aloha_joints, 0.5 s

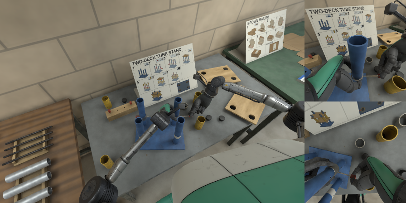R joints 64 68 -63 94 -74 77 -109, 463 -242 92, -40 80 -44, 44 -25 -86, 2, tips 15 33 124, 16 57 126, 7 45 62, -10 43 56, -22 42 51. L joints 62 15 -68 97 35 -61 77, 499 -161 99, -12 -53 -84, -99 15 5, 36, tips 13 -20 124, 24 -71 125, 6 -71 125, -10 -43 56, -22 -42 51. Torso joints 214. Base. Camera 161 112 770, 56 -24 -79, -44 -90 -4
[1.077, 0.259, -1.186, 1.693, 0.604, -1.069, 1.343, 0.38, 0.013, -0.020, 0.124, 0.024, -0.071, 0.125, 0.006, -0.071, 0.125, -0.010, -0.043, 0.056, -0.022, -0.042, 0.051, 1.116, 1.190, -1.106, 1.638, -1.294, 1.340, -1.901, 0.03, 0.015, 0.033, 0.124, 0.016, 0.057, 0.126, 0.007, 0.045, 0.062, -0.010, 0.043, 0.056, -0.022, 0.042, 0.051, 0.214, 0.000, 0.000, 0.000]

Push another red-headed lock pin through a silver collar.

[1.078, 0.258, -1.187, 1.693, 0.604, -1.069, 1.344, 0.22, 0.017, -0.035, 0.121, 0.023, -0.063, 0.123, 0.006, -0.065, 0.123, -0.010, -0.043, 0.056, -0.022, -0.042, 0.051, 1.114, 1.197, -1.104, 1.639, -1.290, 1.341, -1.907, 0.00, 0.017, 0.044, 0.120, 0.017, 0.045, 0.122, 0.007, 0.045, 0.063, -0.010, 0.043, 0.056, -0.021, 0.042, 0.050, 0.214, 0.000, 0.000, 0.000]
